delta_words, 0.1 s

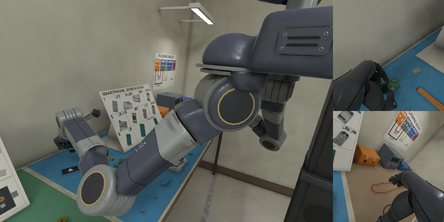R 215 314 1030, -15 94 30, -29 -33 90, 96, tips 15 -12 123, 21 106 124, 4 106 125, -13 107 122, -28 104 102. L -341 396 665, 13 96 25, 79 5 -61, 12, tips 17 -27 107, 18 -65 108, 7 -44 68, -10 -41 60, -22 -41 55. Base. Camera 434, 2 28 96, 100 -8 0

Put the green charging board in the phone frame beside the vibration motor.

R right 1 tipaway 0t500500500 L right 50 up 21 near 7 ccw 2 tipleft 7 close 3t500499499i500503499m500500500r500500500l501500499 B500500500
